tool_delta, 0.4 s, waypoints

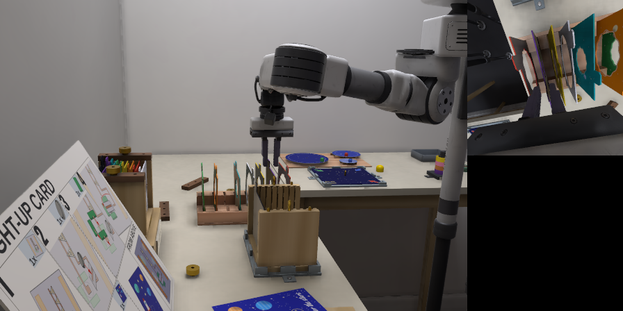R 104 318 1231, 0 100 0, -100 0 -9, 18. Base. Camera 454, 0 24 97, 100 -1 0

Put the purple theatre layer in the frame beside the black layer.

R500500500500500500482 B500500500
